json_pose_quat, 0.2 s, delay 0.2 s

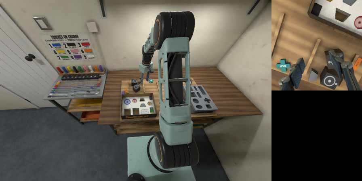R 566 10 141, -2 0 -100, -61 79 2, 64. Base. Camera -4 130 724, 62 -4 -78, -7 -100 0
{"arm": {"position": [0.566, 0.010, 0.141], "rotation": [0.011, 0.320, -0.947, -0.004], "gripper": 0.064}, "base": [0.000, 0.000, 0.000]}

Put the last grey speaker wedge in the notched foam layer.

{"arm": {"position": [0.598, 0.014, 0.142], "rotation": [0.005, 0.458, -0.889, 0.001]}}
